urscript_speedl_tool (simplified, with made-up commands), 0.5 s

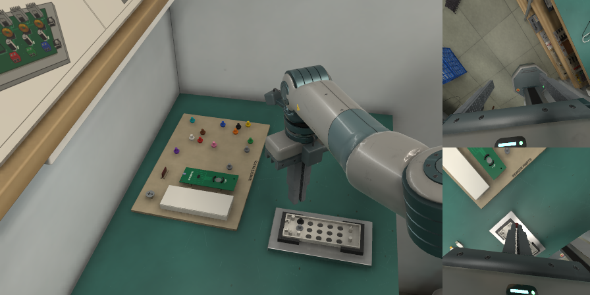R 120 709 667, 0 100 1, 90 0 44, 5. L 592 461 160, 0 100 0, -76 0 65, 128. Base. Camera 785, -3 65 76, 100 5 0

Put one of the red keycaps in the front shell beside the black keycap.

right: speedl(in_tool([-0.058, 0.012, 0.034, 0.00, 0.00, 0.00]), a=5)
right: rq_move(255)
left: speedl(in_tool([0.000, -0.001, 0.000, 0.00, 0.00, 0.00]), a=5)
left: rq_move(0)
set_base([0.000, 0.000, 0.000])
